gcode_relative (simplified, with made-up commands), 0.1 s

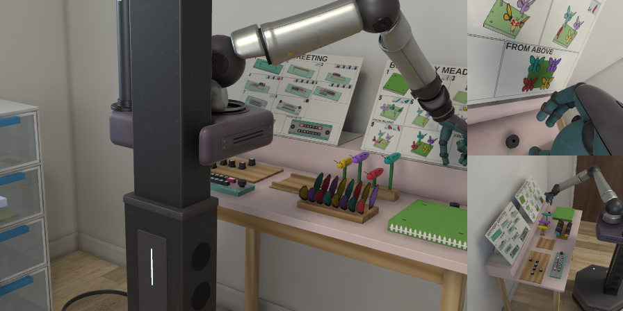R 627 -363 142, -1 0 -100, 72 -70 -1, 34, tips 15 22 124, 24 71 125, 6 71 126, -10 41 66, -21 39 60. Base. Camera -1003 -838 589, 77 58 -27, 60 -80 2

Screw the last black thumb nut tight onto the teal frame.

G91 G1 X0.6 Y-1.0 Z-18.1 A0.0 B0.0 C0.0 S33.4
